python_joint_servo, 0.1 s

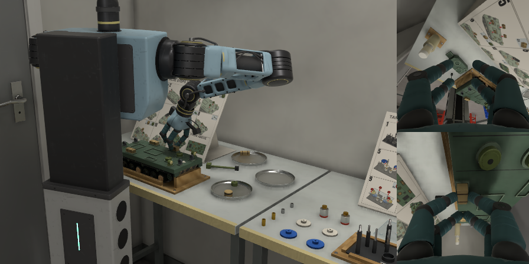R joints 81 50 -112 131 -122 47 111, 340 -52 884, 13 42 -90, -94 35 3, 12, tips 18 -14 131, 19 14 131, -19 8 129, -19 -8 129. L joints 82 28 -79 54 -89 101 -42, 564 219 981, -22 -10 -97, 38 -93 0, 30, tips 19 23 131, 19 -23 131, -19 -23 131, -19 23 131. Torso joints 737. Base. Camera -1170 -738 1449, 89 34 -30, 36 -93 0
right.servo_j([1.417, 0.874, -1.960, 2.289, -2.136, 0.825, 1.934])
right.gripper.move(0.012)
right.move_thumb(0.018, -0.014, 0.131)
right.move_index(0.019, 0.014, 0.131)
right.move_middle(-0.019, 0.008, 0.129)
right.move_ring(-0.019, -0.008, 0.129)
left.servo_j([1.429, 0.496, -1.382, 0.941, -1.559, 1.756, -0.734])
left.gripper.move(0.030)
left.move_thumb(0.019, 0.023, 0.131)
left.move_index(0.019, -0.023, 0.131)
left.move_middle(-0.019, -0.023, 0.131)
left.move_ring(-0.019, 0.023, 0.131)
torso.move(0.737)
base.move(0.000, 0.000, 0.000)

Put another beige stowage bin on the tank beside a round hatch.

right.servo_j([1.411, 0.868, -1.960, 2.281, -2.142, 0.822, 1.936])
right.gripper.move(0.000)
right.move_thumb(0.018, -0.010, 0.129)
right.move_index(0.019, 0.006, 0.128)
right.move_middle(-0.019, 0.007, 0.129)
right.move_ring(-0.019, -0.007, 0.128)
left.gripper.move(0.029)
left.move_thumb(0.019, 0.022, 0.131)
left.move_index(0.019, -0.023, 0.132)
